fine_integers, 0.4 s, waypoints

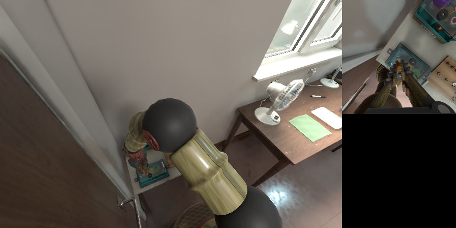R 423 284 114, -1 0 -100, 81 -59 0, 10. Camera 54 182 977, 66 -12 -74, -17 -99 0
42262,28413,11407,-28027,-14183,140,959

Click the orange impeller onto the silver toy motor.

42235,28434,10222,-28026,-14182,129,15
